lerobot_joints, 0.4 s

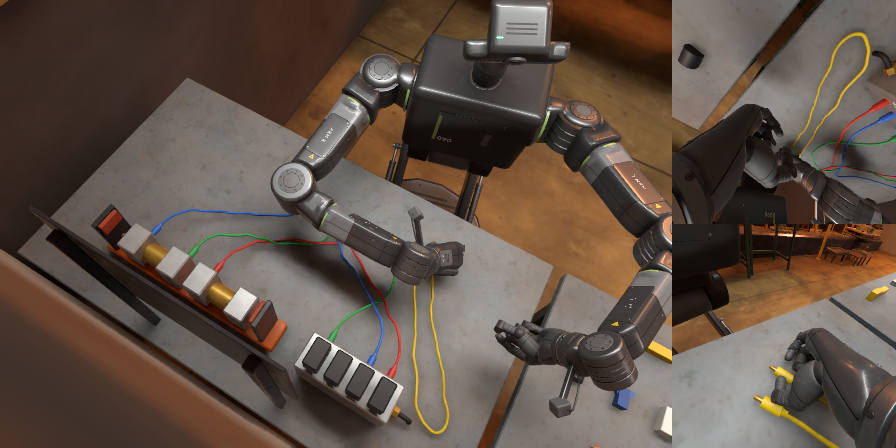R joints 87 23 -84 98 -60 76 148, 333 15 854, -39 -16 -91, -35 94 -1, 15, tips 17 26 107, 17 68 108, 6 43 74, -10 41 66, -21 39 60. L joints 108 37 -89 67 -53 98 -74, 537 140 1000, -36 -86 -35, -3 -36 93, 14, tips 17 -26 107, 18 -68 108, 6 -43 74, -10 -41 66, -21 -39 60. Torso joints 197. Base. Camera 854 -111 1943, -43 -11 -90, -29 96 2
{"right_j1.pos": 87.1, "right_j2.pos": 23.1, "right_j3.pos": -83.9, "right_j4.pos": 98.0, "right_j5.pos": -59.9, "right_j6.pos": 76.3, "right_j7.pos": 148.1, "right_grip.pos": 16, "right_thumb_x.pos": 17.3, "right_thumb_y.pos": 25.7, "right_thumb_z.pos": 106.8, "right_index_x.pos": 17.4, "right_index_y.pos": 68.4, "right_index_z.pos": 108.0, "right_middle_x.pos": 6.5, "right_middle_y.pos": 43.2, "right_middle_z.pos": 74.4, "right_ring_x.pos": -10.0, "right_ring_y.pos": 40.7, "right_ring_z.pos": 65.6, "right_little_x.pos": -21.5, "right_little_y.pos": 39.4, "right_little_z.pos": 59.6, "left_j1.pos": 107.8, "left_j2.pos": 37.4, "left_j3.pos": -88.5, "left_j4.pos": 66.8, "left_j5.pos": -52.5, "left_j6.pos": 98.0, "left_j7.pos": -73.7, "left_grip.pos": 15, "left_thumb_x.pos": 17.2, "left_thumb_y.pos": -26.3, "left_thumb_z.pos": 106.6, "left_index_x.pos": 17.6, "left_index_y.pos": -67.8, "left_index_z.pos": 107.5, "left_middle_x.pos": 6.1, "left_middle_y.pos": -43.1, "left_middle_z.pos": 73.7, "left_ring_x.pos": -9.6, "left_ring_y.pos": -40.5, "left_ring_z.pos": 65.6, "left_little_x.pos": -21.1, "left_little_y.pos": -38.7, "left_little_z.pos": 59.7, "t1.pos": 197.4, "forward.pos": 0.0, "left.pos": 0.0, "turn_left.pos": 0.0}

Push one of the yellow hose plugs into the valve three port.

{"right_j1.pos": 88.8, "right_j2.pos": 22.2, "right_j3.pos": -82.4, "right_j4.pos": 95.7, "right_j5.pos": -57.8, "right_j6.pos": 78.2, "right_j7.pos": 147.9, "right_grip.pos": 16, "right_thumb_x.pos": 16.4, "right_thumb_y.pos": 26.0, "right_thumb_z.pos": 106.8, "right_index_x.pos": 17.4, "right_index_y.pos": 68.5, "right_index_z.pos": 108.0, "right_middle_x.pos": 6.5, "right_middle_y.pos": 43.2, "right_middle_z.pos": 74.5, "right_ring_x.pos": -10.1, "right_ring_y.pos": 40.8, "right_ring_z.pos": 65.4, "right_little_x.pos": -21.0, "right_little_y.pos": 39.6, "right_little_z.pos": 59.1, "left_j1.pos": 107.8, "left_j2.pos": 37.4, "left_j3.pos": -88.5, "left_j4.pos": 66.9, "left_j5.pos": -52.5, "left_j6.pos": 98.0, "left_j7.pos": -73.7, "left_grip.pos": 15, "left_thumb_x.pos": 17.2, "left_thumb_y.pos": -26.1, "left_thumb_z.pos": 106.6, "left_index_x.pos": 17.6, "left_index_y.pos": -67.8, "left_index_z.pos": 107.5, "left_middle_x.pos": 6.1, "left_middle_y.pos": -43.6, "left_middle_z.pos": 73.1, "left_ring_x.pos": -9.6, "left_ring_y.pos": -40.6, "left_ring_z.pos": 65.6, "left_little_x.pos": -20.9, "left_little_y.pos": -38.7, "left_little_z.pos": 59.8, "t1.pos": 197.4, "forward.pos": 0.1, "left.pos": 0.0, "turn_left.pos": 0.0}
